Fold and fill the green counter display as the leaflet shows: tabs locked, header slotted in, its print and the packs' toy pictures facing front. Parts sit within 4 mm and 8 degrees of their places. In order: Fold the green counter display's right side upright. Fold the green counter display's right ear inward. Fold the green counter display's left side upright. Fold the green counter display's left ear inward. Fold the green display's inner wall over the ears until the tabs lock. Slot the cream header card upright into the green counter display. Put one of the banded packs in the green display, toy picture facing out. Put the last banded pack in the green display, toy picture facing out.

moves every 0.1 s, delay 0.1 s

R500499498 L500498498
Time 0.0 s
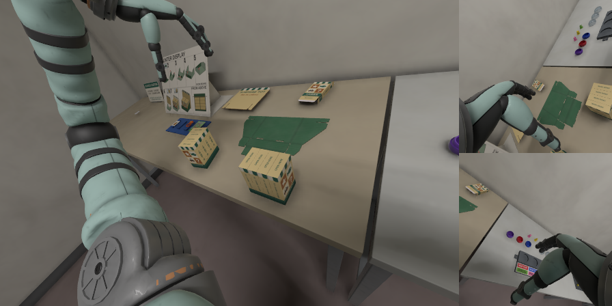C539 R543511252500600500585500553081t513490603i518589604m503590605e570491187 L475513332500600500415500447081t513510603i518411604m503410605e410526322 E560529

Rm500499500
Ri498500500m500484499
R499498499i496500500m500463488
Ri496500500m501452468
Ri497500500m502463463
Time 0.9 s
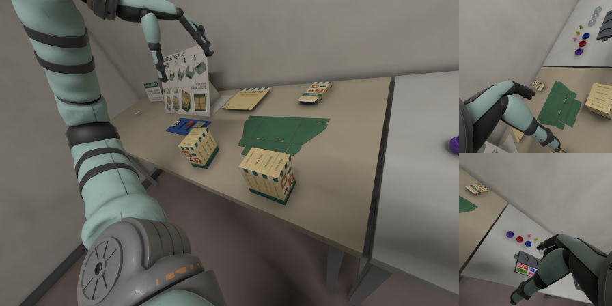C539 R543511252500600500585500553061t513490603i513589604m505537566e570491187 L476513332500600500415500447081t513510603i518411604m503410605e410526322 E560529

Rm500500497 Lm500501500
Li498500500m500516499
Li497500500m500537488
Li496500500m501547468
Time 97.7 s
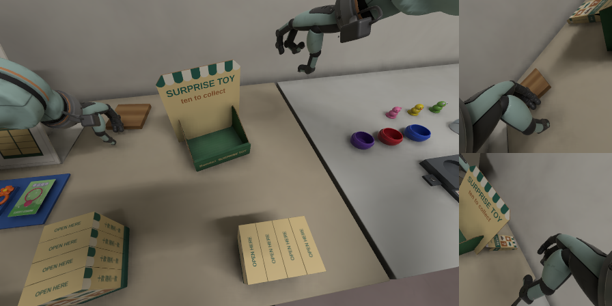C553 R532542339486597520444476579030t513510591i513568591m506537563e606513262 L428573320501600500508500400030t512482604i518439606m503440605e376522244 E503529

L504473489500507501500t501508500i500492500m500491500
L507485486500514501500t500513500i500487500m500486500
L508490484500517502500t500517500i500483500m500483500
L508491484500518502500t500517500i500483500m500484500
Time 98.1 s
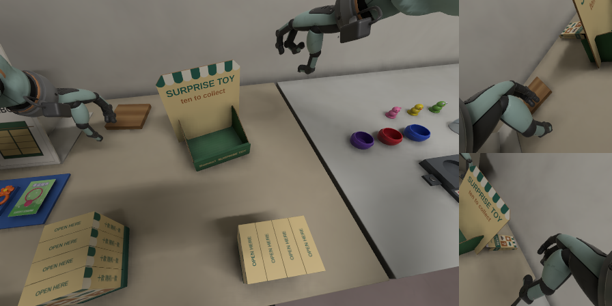C553 R532542339486597520444476579030t513510591i513568591m506537563e606513262 L430564315499600500494500400049t513491604i518430606m503429605e375520240 E503529

L509491484500518502500m500489500
L509491484500517502500
L509491484500517501500
L509491484500517501500
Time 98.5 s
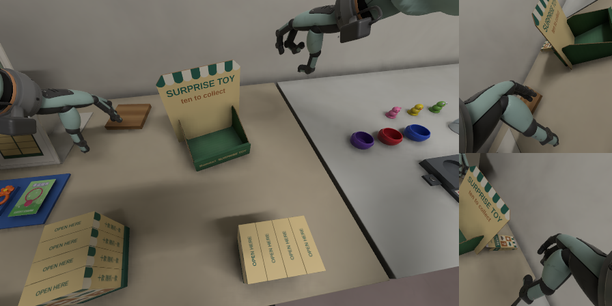C553 R532542339486597520444476579030t513510591i513568591m506537563e606513262 L434560308496600502467500406077t513505604i518415606m503416605e374520235 E503529

L508490484501517501500
L508490484501518501500
L508491483501518501500
L509491484501517502500
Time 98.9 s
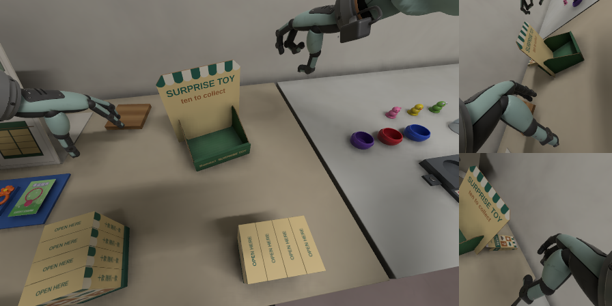C553 R532542339486597520444476579030t513510591i513568591m506537563e606513262 L437557302494600505443501418078t513506604i518415606m503416605e373520231 E503529

L509491484501517502500
L508491484500517501500
L508491484500517501500
L508491484501518501500
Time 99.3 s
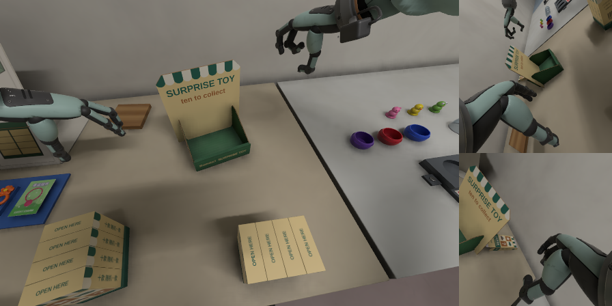C553 R532542339486597520444476579030t513510591i513568591m506537563e606513262 L441553295494600507424500435078t513506604i518415606m503416605e372520228 E503529

L508491483502518500500
L508491483501517500500
L508491484501517501500
L508491486501516501500
